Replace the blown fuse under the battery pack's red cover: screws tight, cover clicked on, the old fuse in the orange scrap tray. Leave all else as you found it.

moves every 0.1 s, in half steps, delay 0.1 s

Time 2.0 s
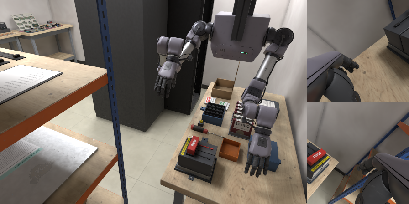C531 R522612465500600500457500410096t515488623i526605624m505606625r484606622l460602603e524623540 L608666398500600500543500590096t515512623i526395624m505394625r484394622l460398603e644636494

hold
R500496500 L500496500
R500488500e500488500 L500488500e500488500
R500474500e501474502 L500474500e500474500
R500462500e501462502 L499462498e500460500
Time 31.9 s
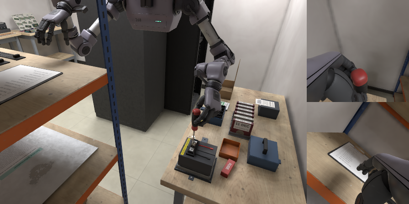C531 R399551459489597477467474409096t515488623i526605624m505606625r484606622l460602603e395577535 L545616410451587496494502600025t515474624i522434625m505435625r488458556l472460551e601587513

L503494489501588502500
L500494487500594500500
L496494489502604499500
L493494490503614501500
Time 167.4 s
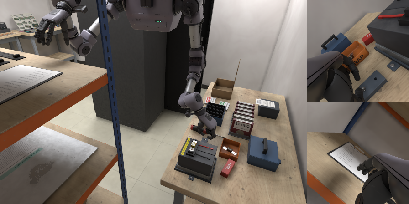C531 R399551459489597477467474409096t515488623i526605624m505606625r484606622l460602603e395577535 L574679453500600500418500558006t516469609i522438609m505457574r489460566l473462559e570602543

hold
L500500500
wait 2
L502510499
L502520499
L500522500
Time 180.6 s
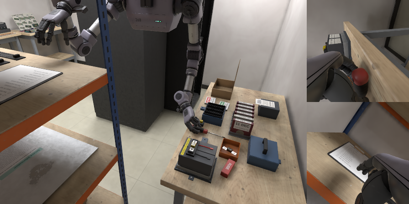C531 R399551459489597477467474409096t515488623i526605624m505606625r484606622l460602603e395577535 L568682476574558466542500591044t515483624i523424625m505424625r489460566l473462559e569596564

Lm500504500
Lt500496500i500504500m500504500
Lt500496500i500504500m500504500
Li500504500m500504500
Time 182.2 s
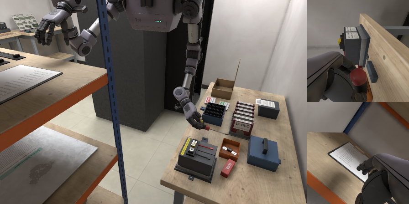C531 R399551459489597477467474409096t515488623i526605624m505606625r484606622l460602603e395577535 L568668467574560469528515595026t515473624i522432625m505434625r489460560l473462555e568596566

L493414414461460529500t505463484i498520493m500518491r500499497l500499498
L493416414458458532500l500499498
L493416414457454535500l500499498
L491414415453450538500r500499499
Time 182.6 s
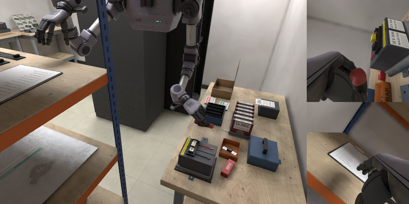C531 R399551459489597477467474409096t515488623i526605624m505606625r484606622l460602603e395577535 L566650449567568472493544589025t515473624i522433625m505434625r488459557l473462553e563600557

L490412417453446543500
L486412418450442548500r500498499l500499499
L483414421449440550500
L478416425446436555500
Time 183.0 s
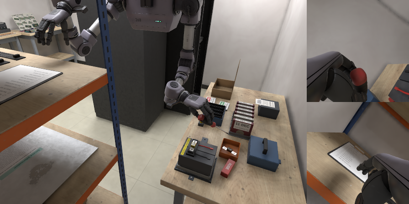C531 R399551459489597477467474409096t515488623i526605624m505606625r484606622l460602603e395577535 L563633432554579471444560558025t515473624i522433625m505434625r488457556l472461551e553605540

L473424435449436558500
L464428440453436562500
L456436447459438562500
L447444454463440560500
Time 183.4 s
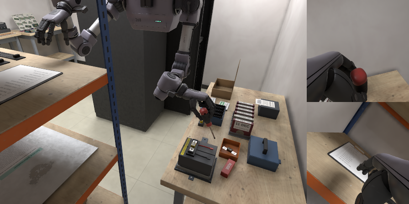C531 R399551459489597477467474409096t515488623i526605624m505606625r484606622l460602603e395577535 L556617418533586461407538504025t515473624i522433625m505434625r488457556l472460551e541604517

L451464465472452551500
L461490477483466537500
L477506488490480522500
L490506495497492509500
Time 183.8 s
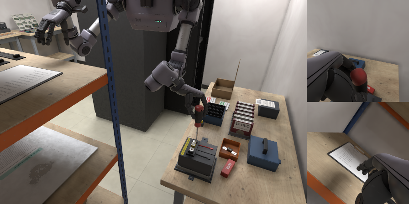C531 R399551459489597477467474409096t515488623i526605624m505606625r484606622l460602603e395577535 L546612411518587453405503470025t515473624i522433625m505434625r488457556l472460551e532599501

hold
hold
hold
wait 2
L502508499503542501500
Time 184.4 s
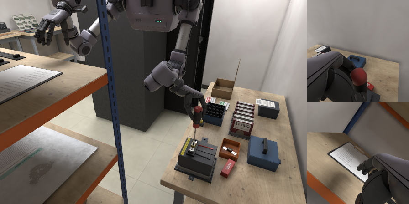C531 R399551459489597477467474409096t515488623i526605624m505606625r484606622l460602603e395577535 L545612411517587453405501468025t515473624i522433625m505434625r488457556l472460551e531598499

L504516499503584503500
L509518501503604501500
L508510498500598500500
L504506499498564501500
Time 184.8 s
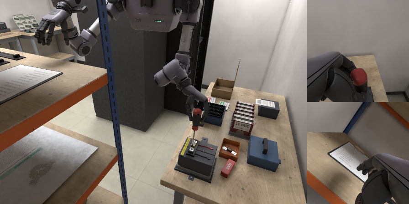C531 R399551459489597477467475409096t515488623i526605624m505606625r484606622l460602603e395577535 L545616410489588454403500523025t515473624i522433625m505434625r488457556l472460551e541603511

L500510500498526501500
L497514499
L502516499500508500500
L506510498500548500500
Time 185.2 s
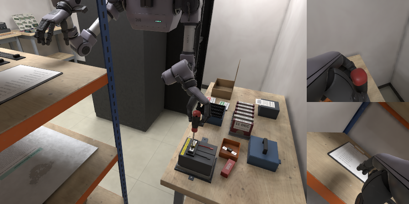C531 R399551459489597477467474409096t515488623i526605624m505606625r484606622l460602603e395577535 L545618410479587456409500542025t515473624i522433625m505434625r488457556l472460551e550605517

L509508495500590500500
L509508495502612499500
L504508494502616499500
L501506496502610499500
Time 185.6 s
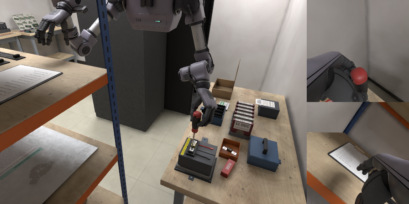C531 R399551459489597477467474409096t515488623i526605624m505606625r484606622l460602603e395577535 L546618409459588476450500587025t516473624i522433625m505434624r488457556l472460551e576601518

L503508497503602501500
L501508496503596501500
L501508496503598501500
L501510496502600499500
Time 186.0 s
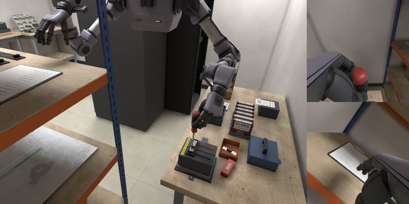C531 R399551459489597477467474409096t515488623i526605624m505606625r484606622l460602603e395577535 L545618409454588510521499598025t517473624i522433625m505434624r488457556l472460551e604582506

L496508495502608499500
L492508496501614502500
L489508499501622502500
L489508504502616499500
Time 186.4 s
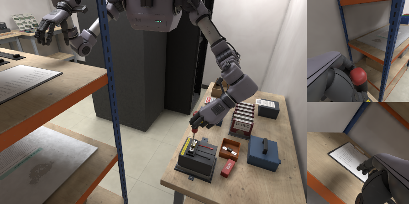C531 R399551459488597477467474409096t515488623i526605624m505606625r484606622l460602603e395577535 L546618408473588539582500557025t517473624i522433625m505435624r488457556l472460551e594579485

L487506506502578499500
L492506509502532499500
hold
L501506504t502464484m500517493l500499500
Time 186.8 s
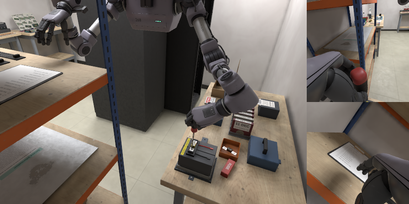C531 R399551459489597477467474409096t515488623i526605624m505606625r484606622l460602603e395577535 L545618409493588547599500515025t517473624i522433625m505434624r488457556l472460551e573575467

hold
hold
hold
L503498503500468500500
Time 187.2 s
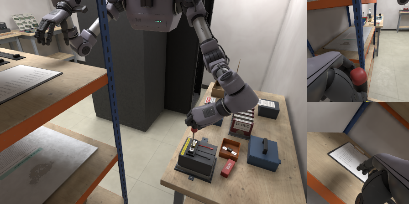C531 R399551459489597477467474409096t515488623i526605624m505606625r484606622l460602603e395577535 L545618409493588547599500515025t516473624i522433625m505434625r488457556l472459551e573575467

L507490502500434500500
L513486506502406499500
L510486505500390500500
L505492509501388502500
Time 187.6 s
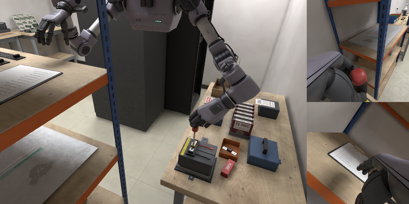C531 R399551459489597477467474409096t515488623i526605624m505606625r484606622l460602603e395577535 L546616409472588539579498561025t514473624i522433625m505434625r488457556l472459551e589578480

L501494510499396503500
L499494509497398503500
L497494511497402503500
L497494511497402503500
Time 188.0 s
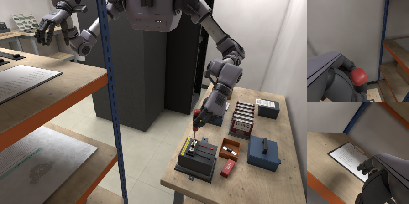C531 R399551459489597477467475409096t515488623i526605624m505606625r484606622l460602603e395577535 L546615410454588510518499598025t514473624i522433625m505434625r488457556l472459551e607578502

L497496509496396501500
L496496508498388501500
L494496508498384501500
L492496507500380500500
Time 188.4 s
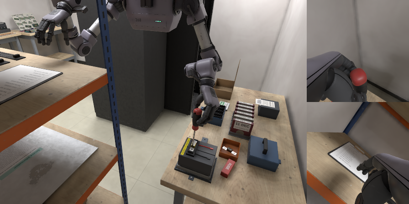C531 R399551459489597477467475409096t515488623i526605624m505606625r484606622l460602603e395577535 L546615410459587474446500584025t514473624i522433625m505434625r488457556l472459551e586597516

L490498507502378499500
L487496506500376500500
L488496502499378498500
L488496502501382497500t506464485i498520493m500519491
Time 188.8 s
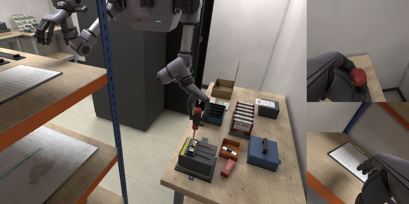C531 R399551459488597477467474409096t515488623i526605624m505606625r484606622l460602603e395577535 L546614411492587452401499515025t514473624i522433625m505434625r488457556l472459551e544604513

L489492499499420498500
L496494501499466498500
hold
L500500500
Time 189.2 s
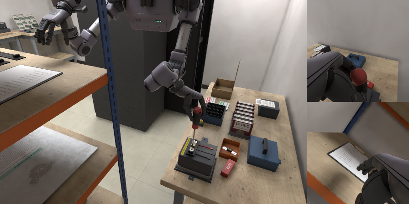C531 R399551459489597477467474409096t515488623i526605624m505606625r484606622l460602603e395577535 L545614411515587454405500469025t515473624i522433625m505434625r488457556l472459551e531598499

hold
hold
hold
L500508500
L499516503
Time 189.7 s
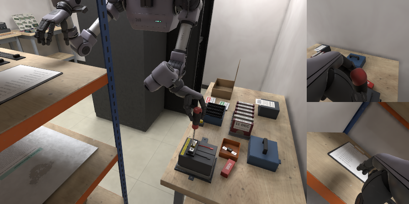C531 R399551459489597477467474409096t515488623i526605624m505606625r484606622l460602603e395577535 L545614411515587454405500469025t515473624i522433625m505434625r488457556l472459551e531598499

L499518503
L500514500
L500514500
L503514501502506499500
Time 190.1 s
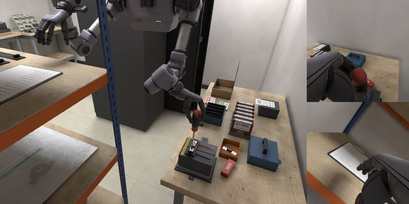C531 R399551459489597477467474409096t515488623i526605624m505606625r484606622l460602603e395577535 L545617411515587454405500469025t515473624i522433625m505434625r488457556l472459551e532598500

L504510501502546499500
L508508499500588500500
L511508503500612500500
L513506500500618500500m500517493
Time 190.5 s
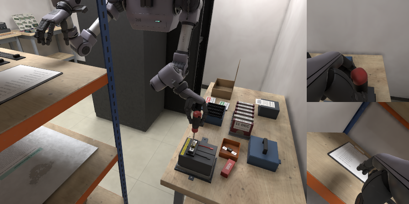C531 R399551459489597477467475409096t515488623i526605624m505606625r484606622l460602603e395577535 L545618410496587452400500508025t516473624i522433625m505435624r488457556l472459551e537602508

L510506497500618500500
L507506496500620500500
L504506494500620500500
L503506495502616499500
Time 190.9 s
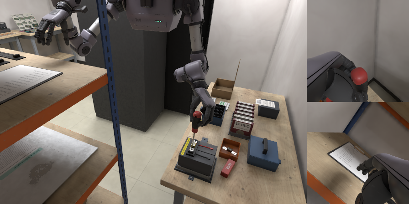C531 R399551459489597477467475409096t515488623i526605624m505606625r484606622l460602603e395577535 L546618410462588471440501580025t517473624i522433625m505435624r488457556l472459551e568603519

L501506496503608501500
L502506493503604501500
L502508493503598501500
L500508494502600499500
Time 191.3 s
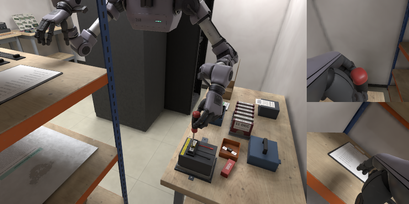C531 R399551459489597477467474409096t515488623i526605624m505606625r484606622l460602603e395577535 L545618409453588506511500599025t517473624i522433625m505435624r488457556l472459551e603585509

L498508494502602499500t502464485
L494506496503610501500
L489506497501616502500
L487508500501620502500
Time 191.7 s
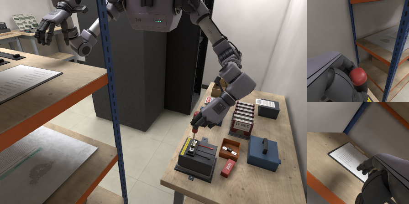C531 R399551459489597477467474409096t515488623i526605624m505606625r484606622l460602603e395577535 L546618408469588537575499566025t516473624i522433625m505435624r488457556l472459551e598579489

L487506504503602501500
L490504507502558499500
hold
L502506506501504497500
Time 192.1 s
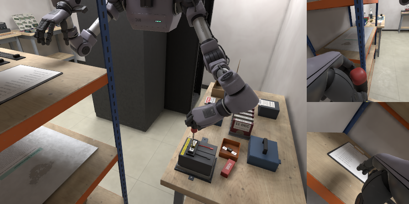C531 R399551459488597477467474409096t515488623i526605624m505606625r484606622l460602603e395577535 L545618409492588548599500516025t516473624i522433625m505435625r488457556l472459551e573575467

hold
hold
hold
L504496501500470500500
